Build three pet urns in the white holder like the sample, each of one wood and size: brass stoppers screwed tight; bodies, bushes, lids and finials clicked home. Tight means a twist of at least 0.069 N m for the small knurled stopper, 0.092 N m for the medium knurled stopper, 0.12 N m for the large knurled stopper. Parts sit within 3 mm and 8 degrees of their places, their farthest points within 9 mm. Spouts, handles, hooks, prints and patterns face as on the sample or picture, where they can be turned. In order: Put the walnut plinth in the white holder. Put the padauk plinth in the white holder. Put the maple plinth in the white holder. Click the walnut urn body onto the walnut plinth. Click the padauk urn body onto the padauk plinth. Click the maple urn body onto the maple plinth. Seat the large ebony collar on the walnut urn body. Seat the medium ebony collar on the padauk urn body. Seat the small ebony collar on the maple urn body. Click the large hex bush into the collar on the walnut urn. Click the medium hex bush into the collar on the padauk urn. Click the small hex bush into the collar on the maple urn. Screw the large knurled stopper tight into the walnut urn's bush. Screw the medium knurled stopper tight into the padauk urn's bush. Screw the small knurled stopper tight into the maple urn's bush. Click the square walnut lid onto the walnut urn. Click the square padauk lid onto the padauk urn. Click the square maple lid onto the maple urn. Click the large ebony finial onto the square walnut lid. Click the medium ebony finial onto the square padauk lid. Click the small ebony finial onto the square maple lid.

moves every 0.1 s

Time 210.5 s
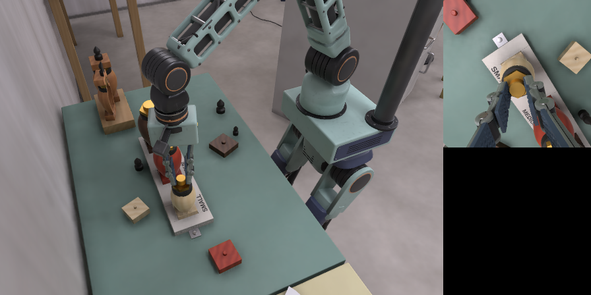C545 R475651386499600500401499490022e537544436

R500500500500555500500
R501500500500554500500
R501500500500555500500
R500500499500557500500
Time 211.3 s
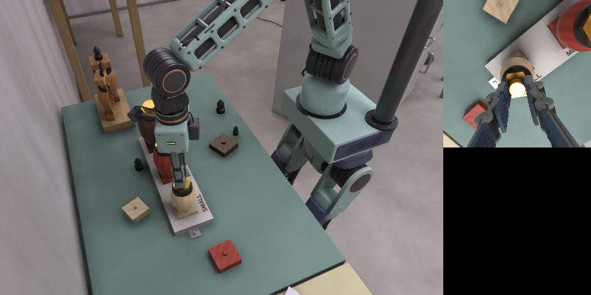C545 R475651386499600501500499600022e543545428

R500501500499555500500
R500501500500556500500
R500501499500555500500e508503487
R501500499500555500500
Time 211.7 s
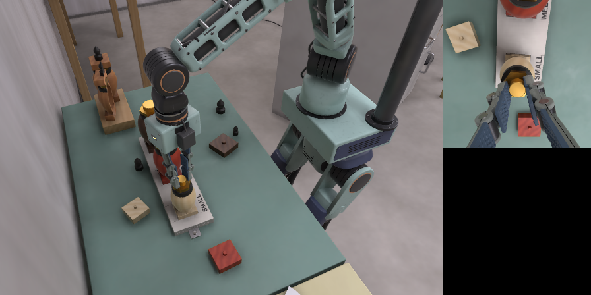C545 R475651386499600500580500560022e546546424

R501501500500556500500
R500501500500556500500
R500501500500556500500
R500501499500552499500
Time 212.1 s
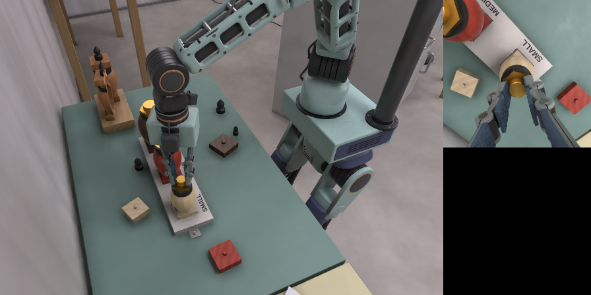C545 R475652386499600500598501481022e549547419

R500501500500532499500
R500501500500511500500
hold
hold
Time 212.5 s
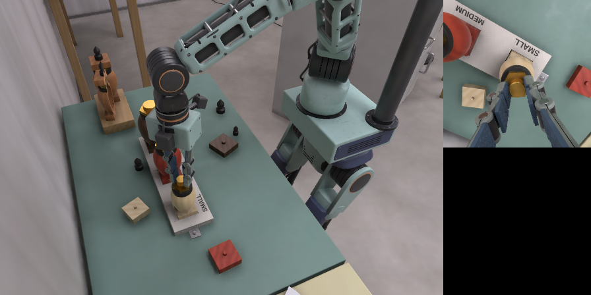C545 R475652386499600500593501462022e550548417

R500500499500497499511
R500500499500492499500
R500500500500474500500
R500500501500455500500
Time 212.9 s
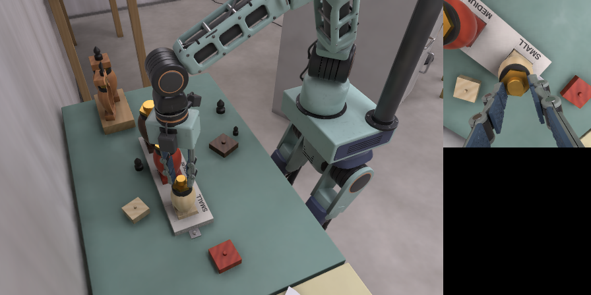C545 R475652386500600500599500489033e549547418

R500500501500446500500
R499500500500445500500
R500500500500445500500
R500500500500444500500
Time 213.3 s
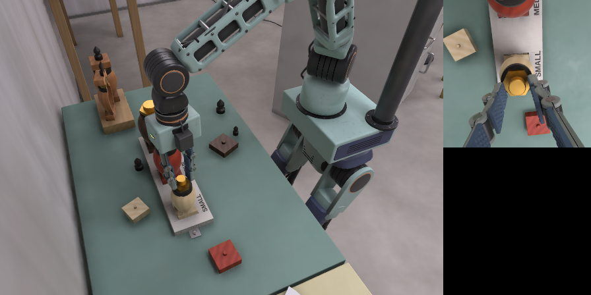C545 R475652386500600500582500557033e546546423

R500500500499444500500
R500500500499445500500
R500500501500444500500
R500500500500444500500e495500506
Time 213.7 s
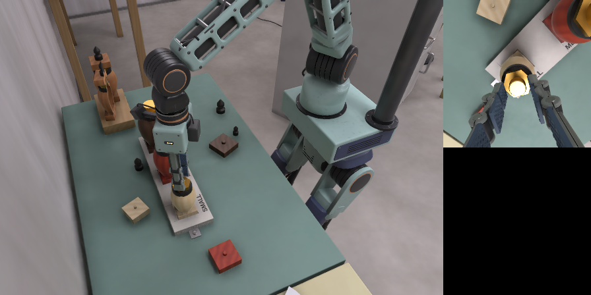C545 R475652386499600500501500600033e543544428

R499500500500445500500
R500500500500445500500
R500500501500445500500
R500500500500444499500
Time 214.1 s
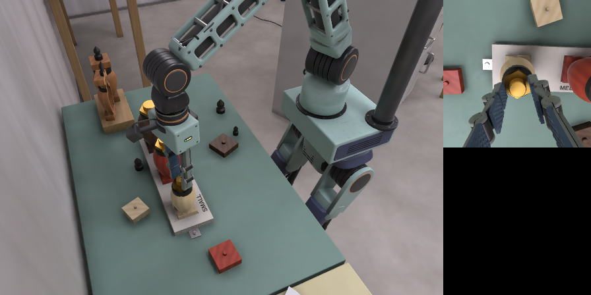C545 R475652386499600500427499568033e541544431

R500500500500445499500
R500500500500445500500
R500500500499444500500
R500500500499445500500
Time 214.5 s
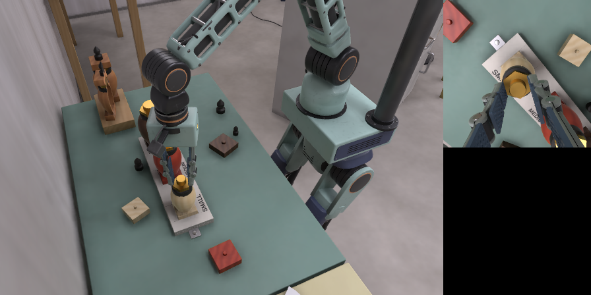C545 R475652386500600500400500502033e538544435

R500500500500445500500
R500500500500445500500
R500500500500444500500
R500500501500447500485
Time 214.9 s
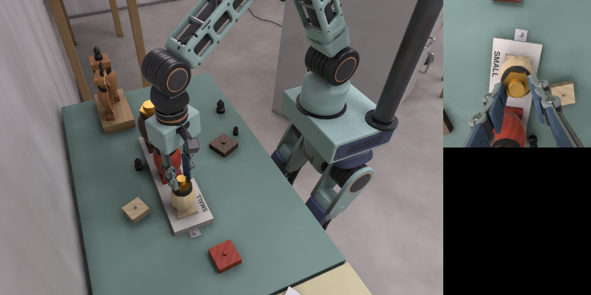C545 R475652386499600500439500421033e535544438

R500500501500461500500
R500500500500479500500
R500500499500511500500e503499495
R500500499500540500500
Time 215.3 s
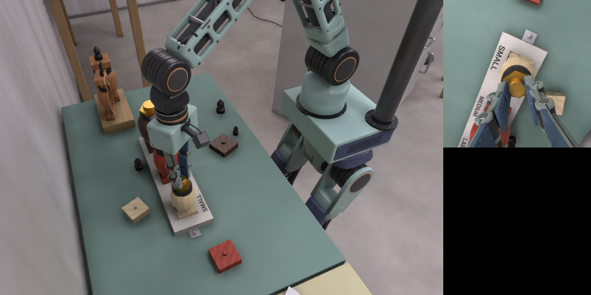C545 R475652386499600500446500416022e534544439

R500500499500553500495
R500500500500555500500
R500500500500556500500
R500500500500556500500
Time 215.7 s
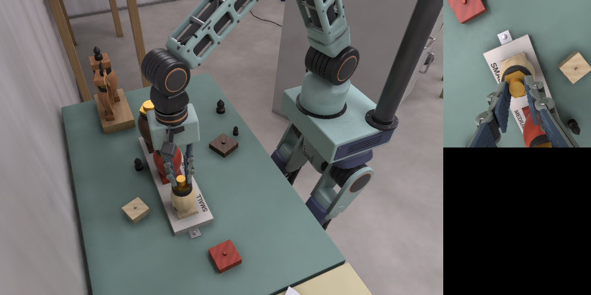C545 R475652386500600500402500482022e537544436

R500500500500556500500
R500500499500556500500
R501500499500555500500
R500500500501555500500
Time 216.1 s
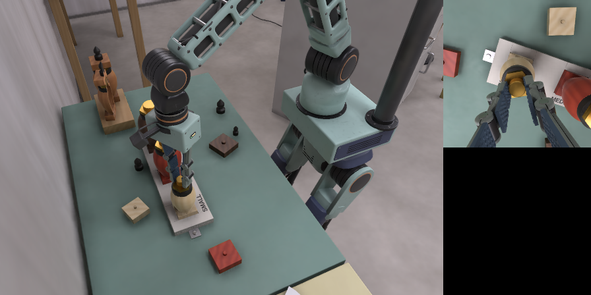C545 R475652386499600500415500553022e539544433

R500500500500555500500
R500500500500555500500
R501500500500555500500e508502489
R500500499500555500500
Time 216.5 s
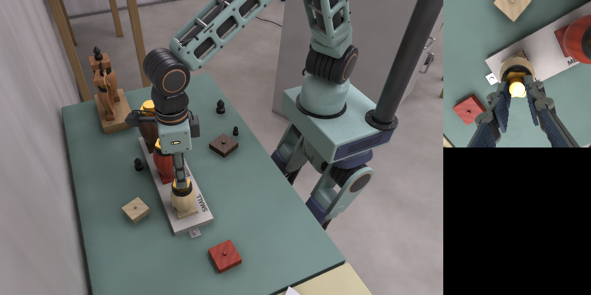C545 R475652386499600500493500600022e542544429

R500500499500556500500
R500500500500555500500
R500500500500556500500
R500500500500555500500
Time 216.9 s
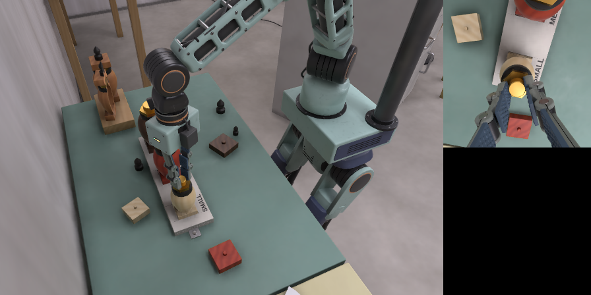C545 R475652386499600500561500579022e545545425

R500500500500555500500
R500500500500556500500
R501501500500555500500
R501500499500551500500e508505486
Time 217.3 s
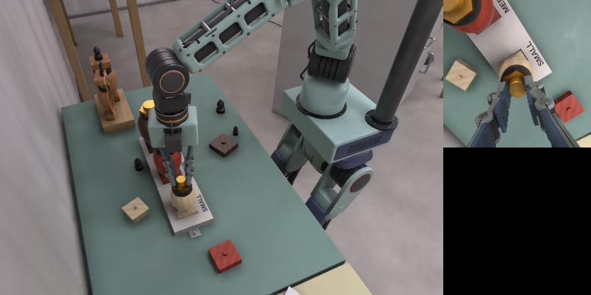C545 R475652386499600500600501498022e548546420

R501500499500532499500
hold
R500501500500502499500
hold
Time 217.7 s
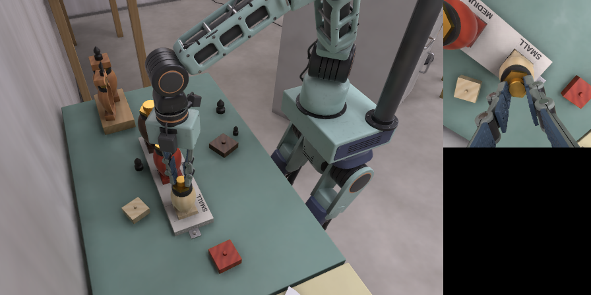C545 R475652386499600500598501479022e550548418

hold
R500500500500498500511
R500500500500492500500
R500500500500474500500
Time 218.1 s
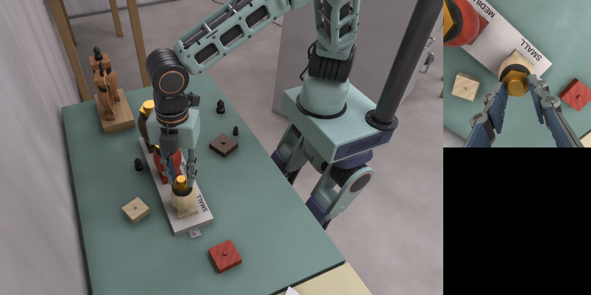C545 R475652386499600500599501489033e550547418

R500500500500455500500
R499500501500446500500
R500500500500445500500
R500500500500445500500
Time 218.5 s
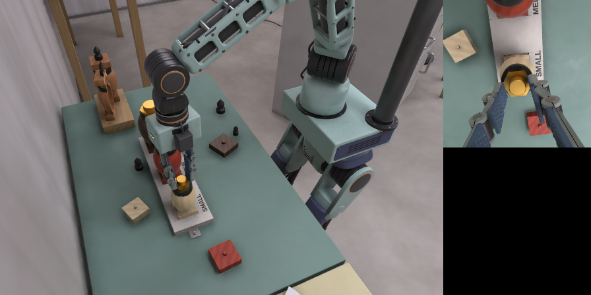C545 R475652386499600500577501563033e547546423

R500500500500445500500
R500500500500445500500
R500500500500444499500
R500500501500445499500
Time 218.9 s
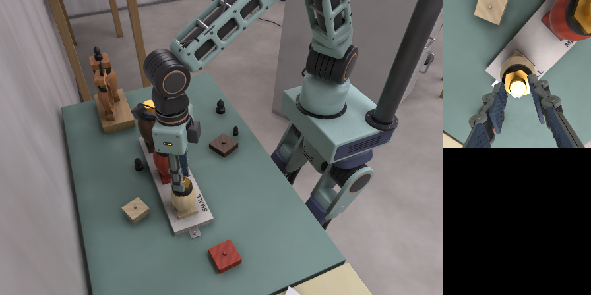C545 R475652386500600500504500600033e543545427

R499500501499444500500
R500500500499445500500
R501500500500445500500
R500500500500445500500
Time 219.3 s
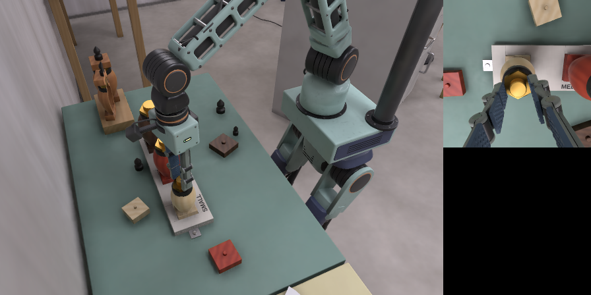C545 R475652386499600500429500571033e540544431

R500500500500445500500
R500500500500445500500
R500500500500445500500e496500505
R500500500500444500500
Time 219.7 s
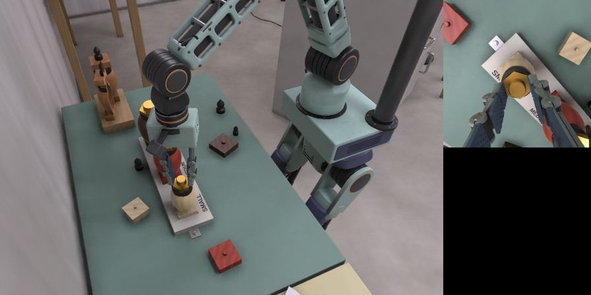C545 R475652386499600500400499505033e538544435

R500500500500445500500
R500500501500445500500
R500500500500445499500
R500500500500445499500
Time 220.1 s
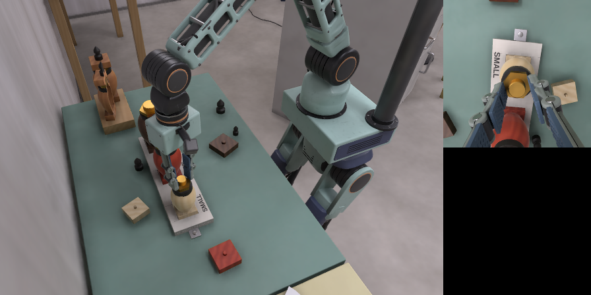C545 R475652386500600500437500423033e535544438

R500500500500447500485
R500500500499460500500
R500500500499479500500
R500500500500512500500
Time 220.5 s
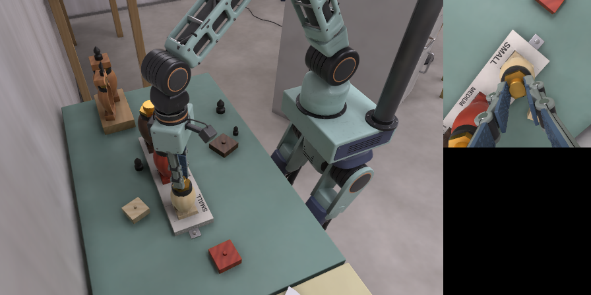C545 R475652386500600500477500403022e533544441

R500500500500540500500
R500500500500553500500
R500500500500556500500
R500500500501556500500
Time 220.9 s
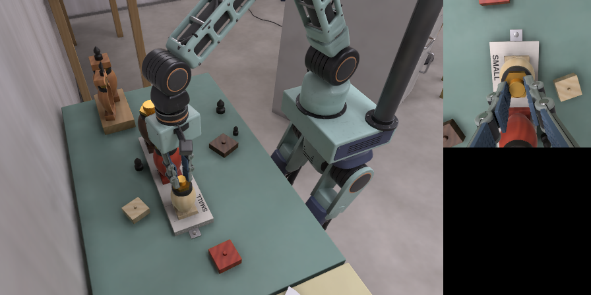C545 R475652386499600500421499439022e535544438

R500500500501555500500
R500500500500555500500
R500500500500556500500e508501489
R500500499500555500500
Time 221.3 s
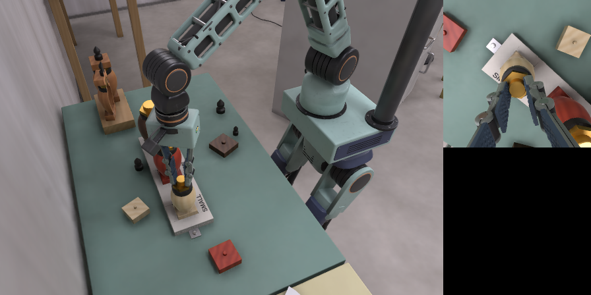C545 R475652386499600500401499517022e538544434

R500500499500556500500
R500500500500556500500
R500501500500555499500
R501500499500555499500
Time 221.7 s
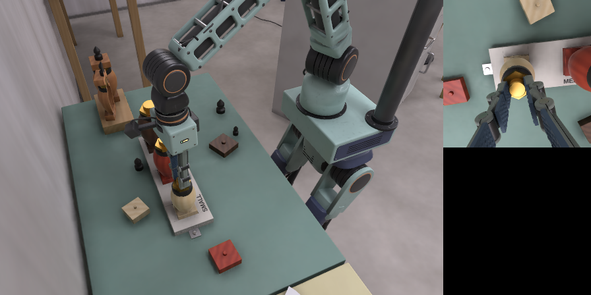C545 R475652386499600500456500590022e541544430

R501500499500555500500
R501501499500556500500
R500501500500556500500
R500501500500555500500
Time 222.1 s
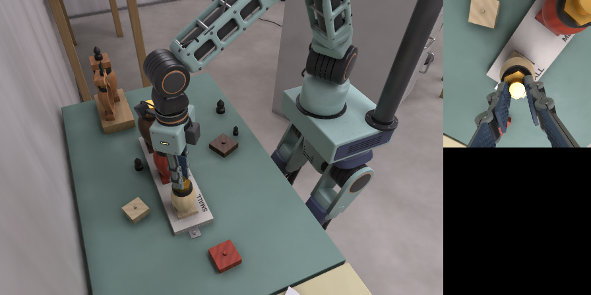C545 R475652386499600500537500593022e544545427

R500501500500554500500
R500501500500556500500e508503487
R500501499500556500500
R500501499500556500500
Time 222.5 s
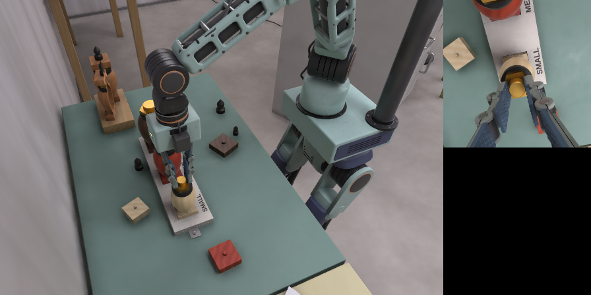C545 R475652386499600500594501535022e547546422

R500501499500551500500
R500501500500532500500
hold
R500501500500502499500
